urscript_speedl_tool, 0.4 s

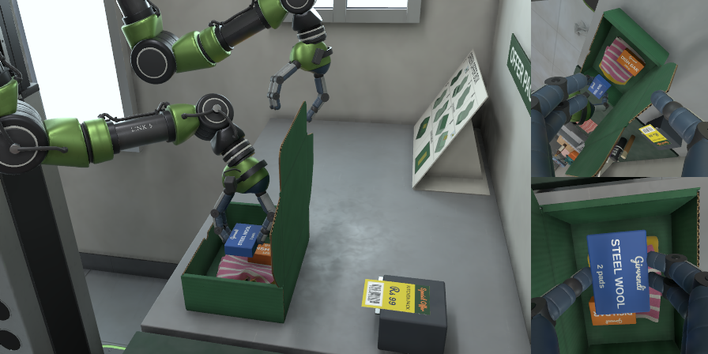R -69 593 880, -8 95 -31, -97 0 24, 49, tips 0 -33 145, 12 33 146, -12 33 146. L 40 425 1108, -37 86 -36, 87 46 19, 64, tips 0 41 146, 12 -40 147, -12 -40 147. Base. Camera 724, -2 47 88, 100 5 0

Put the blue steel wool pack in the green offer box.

speedl(in_tool([-0.035, -0.002, 0.106, 0.00, 0.00, -0.01]), a=5) # right
rq_move(186) # right
set_thumb([0.000, 0.000, 0.000]) # right
set_index([0.000, 0.000, 0.000]) # right
set_middle([0.000, 0.000, 0.000]) # right
speedl(in_tool([-0.037, 0.103, 0.003, -0.11, 0.09, 0.57]), a=5) # left
rq_move(125) # left
set_thumb([0.000, 0.000, 0.000]) # left
set_index([0.000, 0.000, 0.000]) # left
set_middle([0.000, 0.000, 0.000]) # left
set_base([0.000, 0.000, 0.000])
